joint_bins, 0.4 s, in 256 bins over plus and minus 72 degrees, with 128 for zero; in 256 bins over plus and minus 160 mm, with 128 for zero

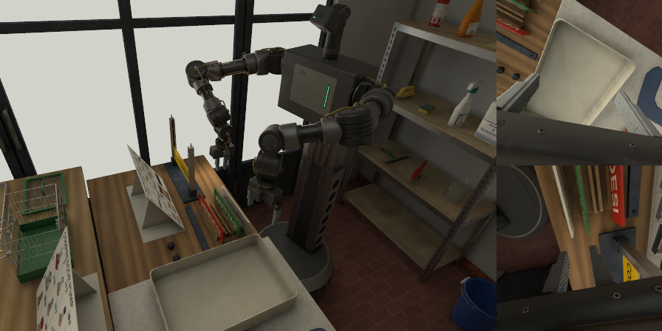R joints 81 35 -118 115 -62 -23 -90, 408 -246 220, 4 0 -100, 97 -23 4, 29. L joints 100 20 -115 80 -71 13 150, 597 208 382, 0 0 -100, 0 100 0, 110. Torso joints 915. Base. Camera 1231 735 1165, -58 -56 -59, -73 68 7

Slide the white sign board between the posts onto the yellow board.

126 100 133 113 122 136 145 68 128 128 128 129 128 128 128 255 128 128 128 128
